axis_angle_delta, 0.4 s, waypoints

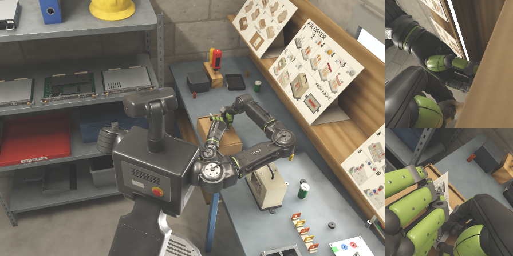R 526 -130 944, -5 -7 -100, 64 76 -9, 17, tips 15 31 124, 21 62 125, 4 63 125, -13 63 122, -27 65 109. L 486 -81 972, 79 55 -28, -54 40 -74, 0, tips 13 -45 122, 20 -55 124, 5 -55 125, -12 -47 120, -27 -55 109. Base. Camera -787 -448 2121, 69 26 -67, 39 -92 4

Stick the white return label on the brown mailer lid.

right position: 0.0 0.0 -0.3; gripper: 1.7; thumb: 0.0 0.0 0.0; index: 0.0 0.0 0.0; middle: 0.0 0.0 0.0; ring: 0.0 0.1 0.0; little: 0.0 0.0 0.0
left position: 0.0 0.0 0.0; thumb: 0.0 -1.3 -0.6; index: 0.0 0.7 -0.2; middle: 0.0 1.9 -1.3; ring: 0.0 -0.4 0.2; little: 0.0 0.0 0.0
base: 0.0 0.0 0.0
